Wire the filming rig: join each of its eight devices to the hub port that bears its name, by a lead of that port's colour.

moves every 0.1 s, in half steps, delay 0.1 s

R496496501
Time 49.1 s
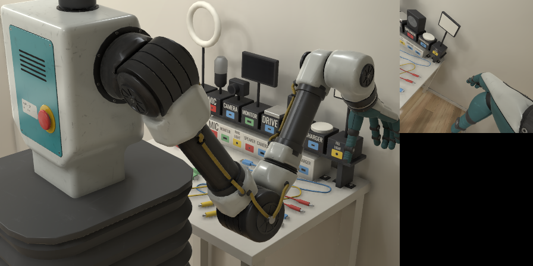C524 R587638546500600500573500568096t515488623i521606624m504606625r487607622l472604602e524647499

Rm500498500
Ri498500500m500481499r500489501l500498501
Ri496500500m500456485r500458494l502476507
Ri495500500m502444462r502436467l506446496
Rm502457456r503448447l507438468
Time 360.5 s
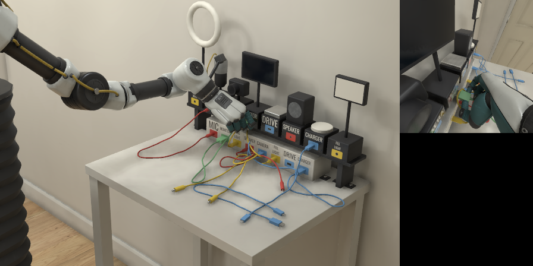C524 R532678662534588534572500430006t518532607i518561608m506545563r490542556l478542551e429634620

hold
hold
hold
hold
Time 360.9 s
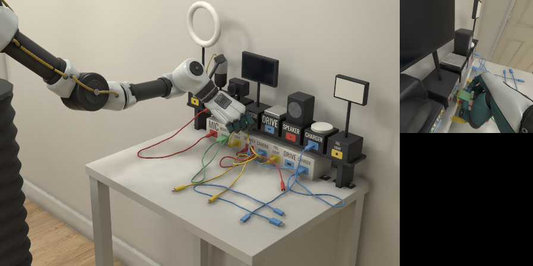C524 R531678662534588534572500430006t518532607i518561608m506545563r490542556l478542551e429635620

R485496489495500503500
R471496477491500508500
R463498469488500513500
R460500465486500513500
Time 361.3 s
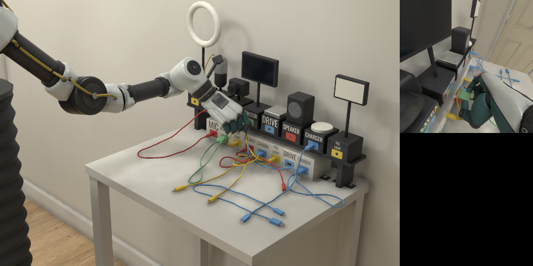C524 R528678659530590530572500430006t518532607i518561608m506545563r490542556l478542551e427637618

R460504465486500513500
R461508467486500513500
R461512469485500515500
R461516469485500515500
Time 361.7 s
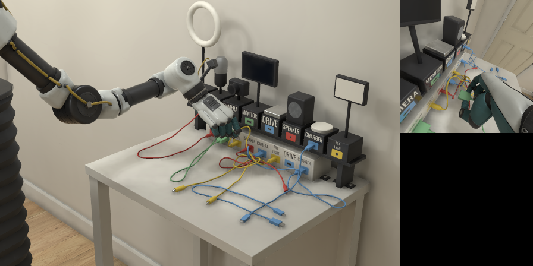C524 R519681652521595521572500430006t518532607i518561608m506545563r490542556l478542551e425641613

R464516473486500513500
R468514476490500510500
R481506486
R491500494
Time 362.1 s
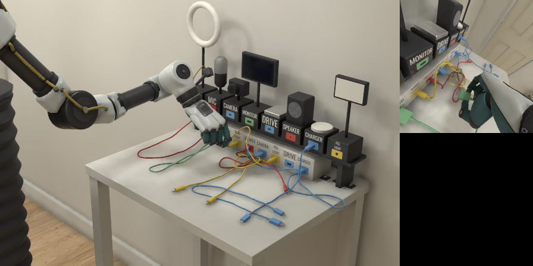C524 R512685646513598513572500430006t518532607i518561608m506545563r490542556l478542551e423643610

R498496498498502500500
R498496500
R498496500500500500500
R498494500
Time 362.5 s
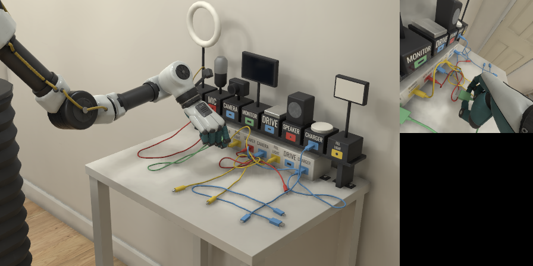C524 R512685646512599512571500430006t518532607i518561608m506545563r490542556l478542551e423643610

R502484502505500495500
R505470505510500490500
R510458508514500487500
R515450513517500484500
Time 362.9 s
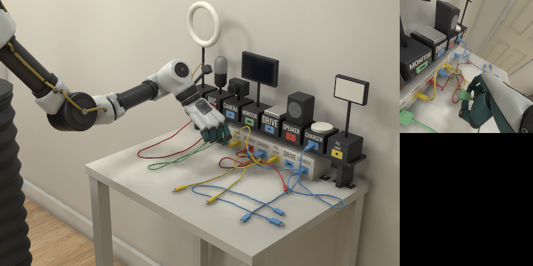C524 R513681647517597517571500430006t518532607i518561608m506545563r490542556l478542551e422644608

R525452521517500482500
R532462528515500483500
R538474537514498487500
R541488541510498490500
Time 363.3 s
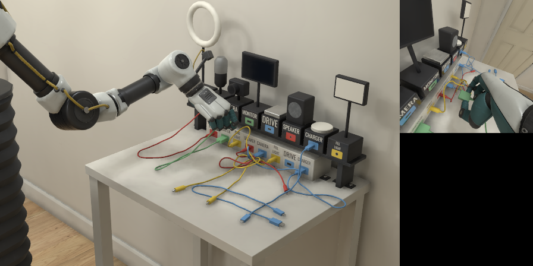C524 R520673652528592528571499430006t518532607i518561608m506545563r490542556l478542551e424643608

R541496543509498492500
R538500537507498493500
R526508525
R513516514504500497500
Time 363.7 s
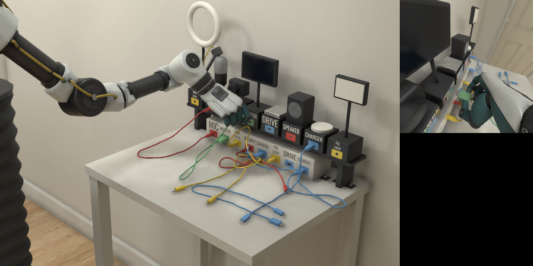C524 R529673661532589533572500431006t518532607i518561608m506545563r490542556l478542551e428637616

R505520505
R500518502
R498510500
hold
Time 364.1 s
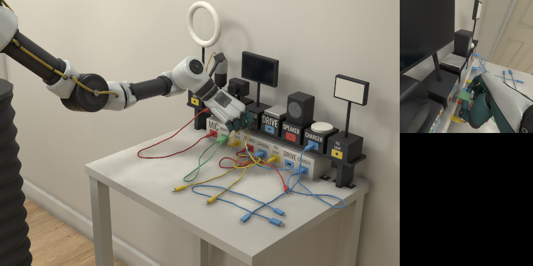C524 R531677662533588534572500431006t518532607i518561608m506545563r490542556l478542551e429635619

hold
R496494501
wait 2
R501498504498500498500
R504500507495502497500
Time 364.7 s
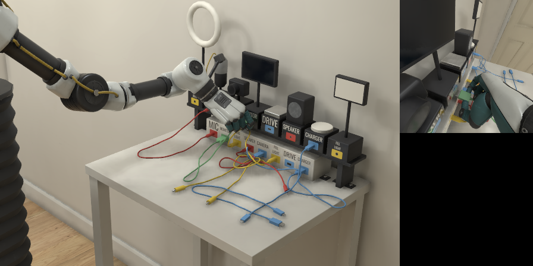C524 R531678662533588534572500431006t518532607i518561608m506545563r490542556l478542551e428635619

R504498509
R501496506
R503492505
R504490507
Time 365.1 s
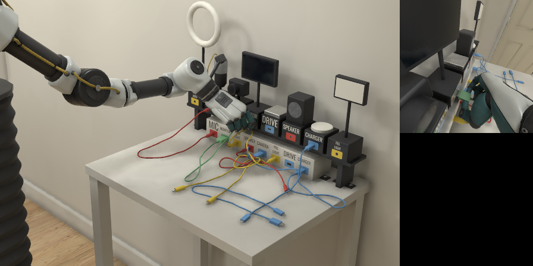C524 R532678664534589532572498430006t518532607i518561608m506545563r490542556l478542551e429633622

hold
hold
hold
R502490510
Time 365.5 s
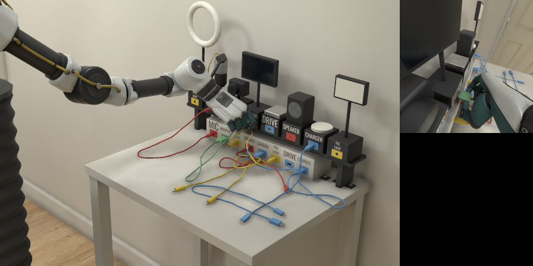C524 R533678664534589532571498430006t517533607i518562608m506545563r490542556l478542551e430632624

R504490511500502498500
R505490513
hold
hold
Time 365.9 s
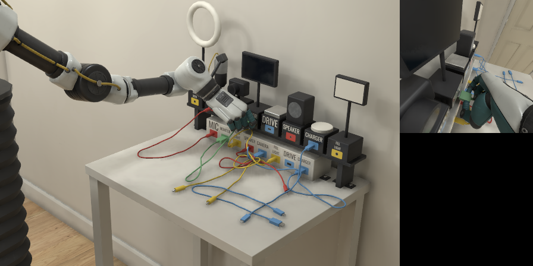C524 R533678664534589531570497429005t516533606i518562608m506545563r490542556l478542551e430630625

R504490511500500498500
R505490513500502500500
R505490513507502507500
R505490513515500513500
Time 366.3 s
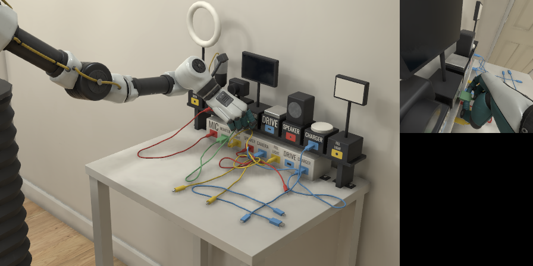C524 R533678664534589530569498428005t515533606i518562608m506545563r490542556l478542551e430630626

R505490513512500510500
hold
R500492510493498493500
R500492508484498483500
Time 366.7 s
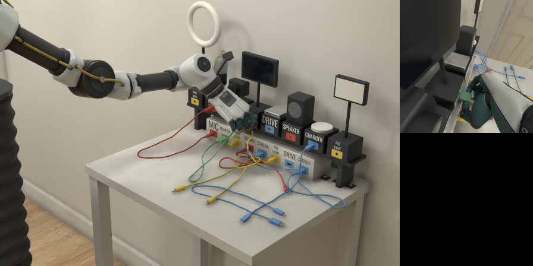C524 R533678665529589535569506428005t516533607i518562608m506545563r490542556l478542551e432628625

R498492509481498479500
R500492508486500482500
R500492508497500496500i506473481r500501500
R501492506507498507500
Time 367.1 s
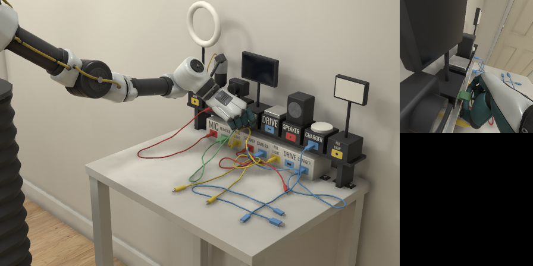C524 R534678665539588526569491428006t517533606i518563609m506545563r490542556l478542551e430629627

R501492506507498507500
hold
R499492506502500500500
hold
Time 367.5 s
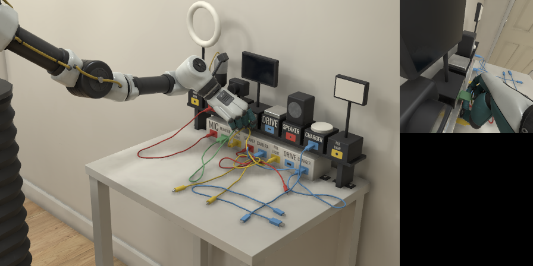C524 R534678665535589529570496428005t516533606i518562609m506545563r490543556l478542551e431629627

hold
R499494504t503520488i504479487
R498494500t501507497i501492497
Rt500499500i500501500
R496496499t500497500i499503500
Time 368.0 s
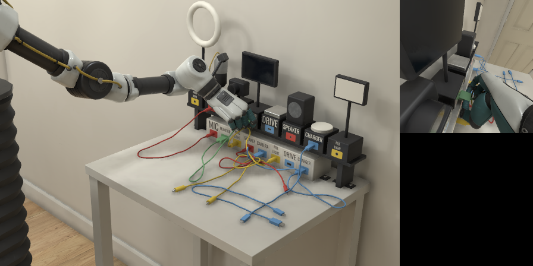C524 R534678665535589530569497428006t517532607i518562609m506545563r490543556l478542551e430629626

R487496488502504502500t500495500i500504500
R481498475506506501500t500492501i499506498m500499505r500498503l500499504
R483496479t500495500m500498507r500499503l500499503
R492496489502502500500i500502499m500499509r500498507l501498506
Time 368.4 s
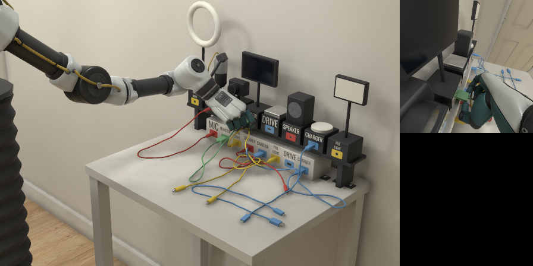C524 R532678663536588531568499427013t516527607i517567609m506544564r490543557l478541551e429633623

Rt501500499m500500506r500500504l500500503
Rm500501504r500500504l500500503
Rt501505500i500495500m500501503r500499504l500499503
Rl501499503
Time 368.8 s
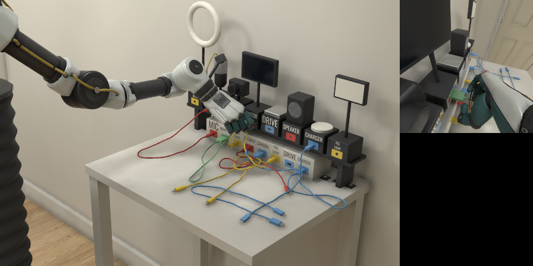C524 R531678662536588532567499426017t517525606i517569608m506543573r490541563l478540557e429634621

R496496499i500495500m500500501
Rt500502500i501495500
Ri501495500
Rt500502500i501495500
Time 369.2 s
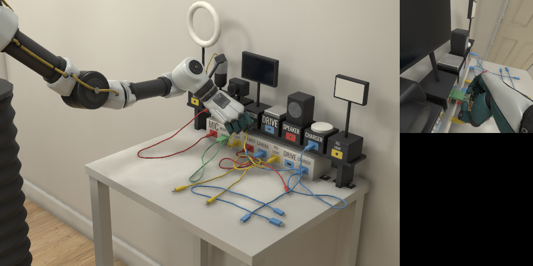C524 R531678662536588532567499426009t517529607i518564608m506544574r490540566l479539559e428634621

Rt500503500i500495500
Rt500504500i500495500
Rt500504500i500495500
Rt500500499i501495500
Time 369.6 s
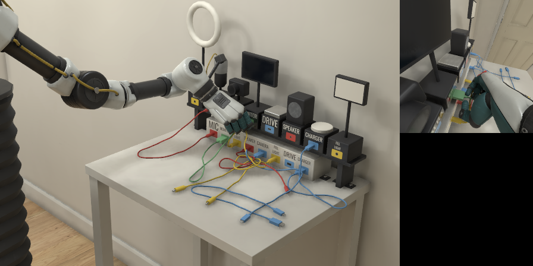C524 R531678662536588532567499426004t517532607i518558608m506544574r490540566l479539559e428634621

R498496500t501503498i501496498
R501494506t501510495i502490494m500500497r500500498l500500498
R502490512498500502500t502517491i503486490r500500497
Rt502518490i503484489m500500497l501500497
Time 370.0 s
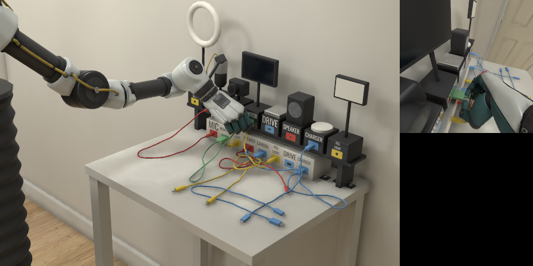C524 R531678662536588531567499426002t517533607i519556608m506544574r490540566l479539559e429634622

R504490509t503518490m500500497r500500497
Ri504483489m500500497r500500497l501501498
Rm500500497l500500498
R504490507m500500498r500500498l500500498
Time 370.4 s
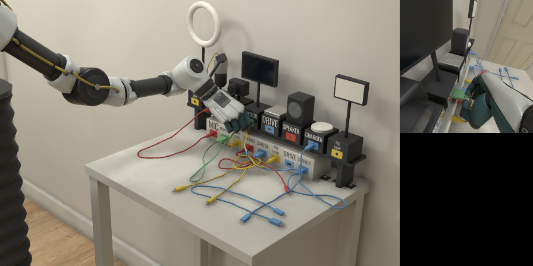C524 R531678662535589531567500426001t517534607i519555608m506544570r491540562l479539556e429632623

R501492504t502512494i502490493m500499500r499500500l501500500
R498494498t501500498i500503498m500499503r500500502l500500502
R494486493t500492499i499513499m500498504
R487478488t499491500i498514500r500500502
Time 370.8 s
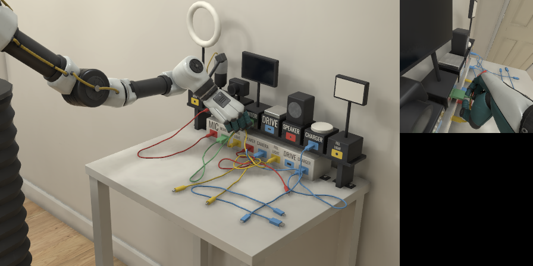C524 R531678662535588531567500426001t517534607i519556608m507543569r490540561l479540555e429633622

R477476476500498500500t499491501i498512501m500500502r500500502l500500502
R465480466500494500500t499496501i499504501m500502503
R455494458500500500500t500499500r500500502l500500502
R449510451500512500500r500500502
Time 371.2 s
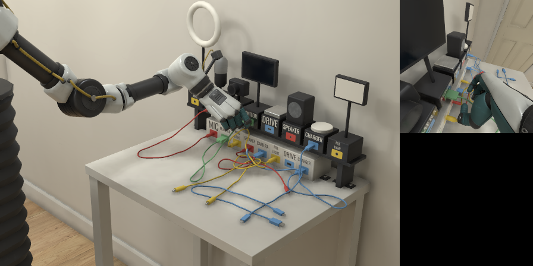C524 R527674658534588532569499427017t517524607i517570608m507542573r490540564l479539558e426639615

R449524449498522500500l500500501
R450532453498528500500
R453534459500528502500
R457530462500526502500
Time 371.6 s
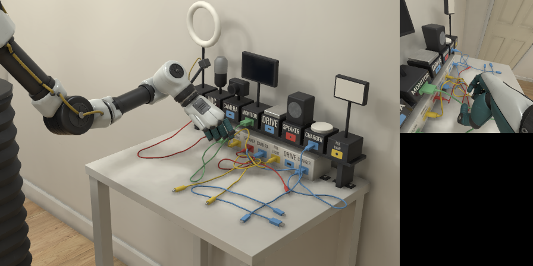C524 R517679647538589526558499419018t517524607i517569608m506544574r490540566l479539559e420646606

R467520468498520502500
R473516477498516500500
R485506487
hold
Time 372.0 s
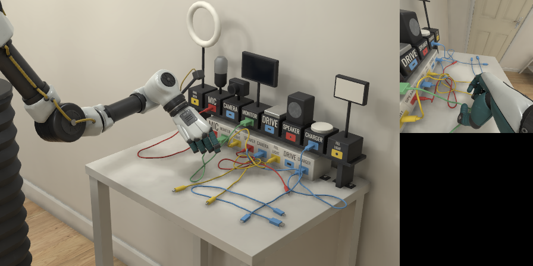C524 R510685640541589520545499410018t517524607i517569608m506544574r490540566l479539559e416649603

hold
hold
B499498501
B498493504
B496485509
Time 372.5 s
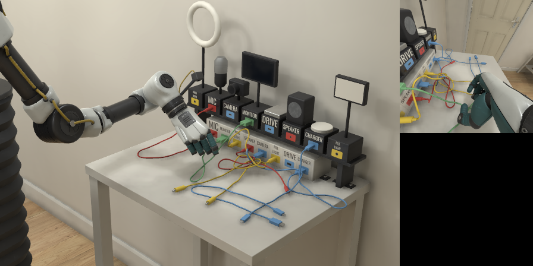C524 R509685640541589519544499410018t517524607i517569608m506544574r490540566l479539559e415649603

B493477513
B491470516
B490465519
B489461522
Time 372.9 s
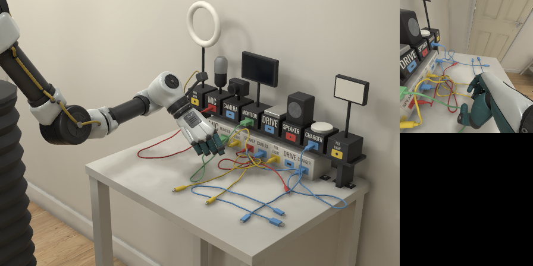C524 R514685639541589521547499412018t517524607i517569608m506544574r490540566l479539559e422649598

B488459524
B487458524
B488460523
B489462522
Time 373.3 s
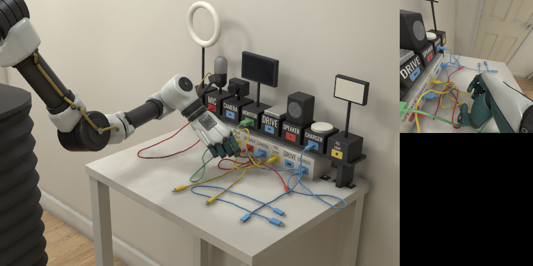C524 R524685636539589524553499415018t517524607i517569608m506544574r490540566l479539559e434649590

B490465520
B491471517
B493477513
B495484509
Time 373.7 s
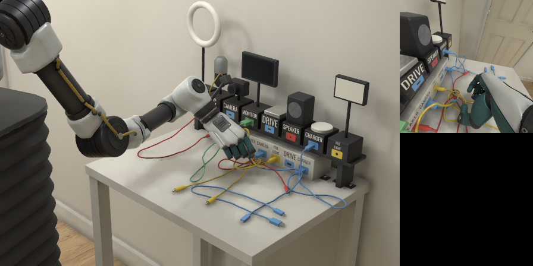C524 R532685635537589526558499419018t517524607i517569608m506544574r490540566l479539559e445649584

B498492504
hold
hold
hold
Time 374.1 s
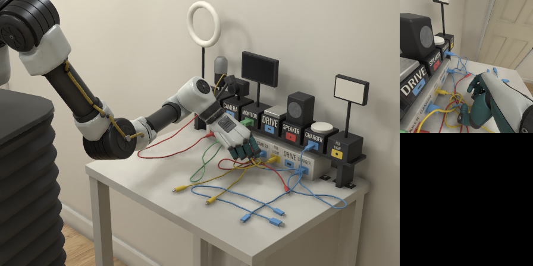C524 R534685635537589527559499419018t517524607i517569608m506544574r490540566l479539559e448649582

hold
hold
hold
hold
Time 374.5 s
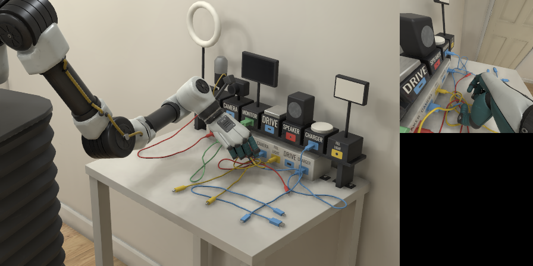C524 R534685635537589526559499419018t517524607i517569608m506544574r490540566l479539559e449649582

R496496501
hold
hold
R501498484500506500500
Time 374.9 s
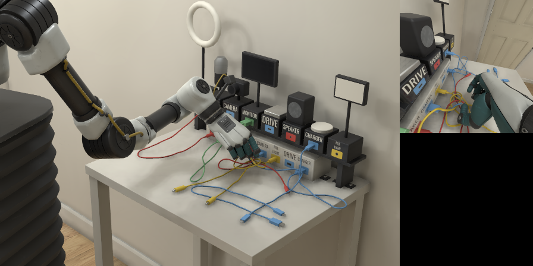C524 R534685635537589526559499419018t517524607i517569608m506544574r490540566l479539559e448649582

R504498469500514500500
R504498452500522500500
R504500442498526502500
R508502429498532502500
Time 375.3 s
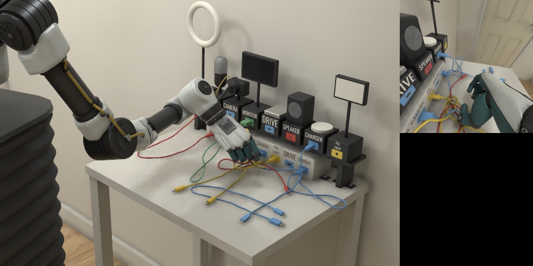C524 R535685629539589523552499414018t517524607i517569608m506544574r490540566l479539559e450649580

R509500423500534502500
R508502421500536502500
R508502421498536502500
R511502422498536502500
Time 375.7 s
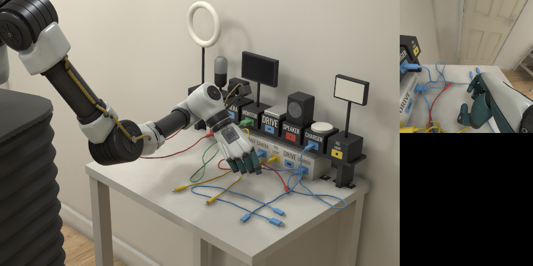C524 R537687613542590513529500404018t517524607i517569608m506544574r490540566l479539559e454648573

R511500422498536502500
R509500423500536502500
R509504425500536502500
R509508427498534502500
